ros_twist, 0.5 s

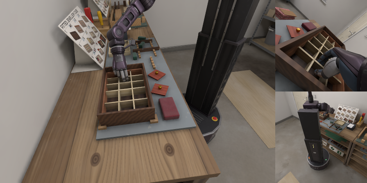R 595 -78 908, 0 4 -100, 51 86 3, 19, tips 13 23 105, 20 56 106, 6 55 105, -8 35 52, -18 34 47. Base. Camera 858 411 1319, -41 -61 -68, -79 61 -7

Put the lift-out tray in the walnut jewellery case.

twist: {linear: {x: 0.002, y: 0.000, z: 0.028}, angular: {x: 0.00, y: 0.00, z: 0.00}}
gripper: {position: 0.029}
thumb: {thumb_x: 0.000, thumb_y: 0.003, thumb_z: 0.001}
index: {index_x: 0.000, index_y: 0.000, index_z: 0.000}
middle: {middle_x: -0.002, middle_y: -0.001, middle_z: 0.001}
ring: {ring_x: 0.000, ring_y: -0.002, ring_z: 0.003}
little: {little_x: 0.001, little_y: -0.002, little_z: 0.005}
cmd_vel: {linear: {x: 0.000, y: 0.000}, angular: {z: 0.000}}
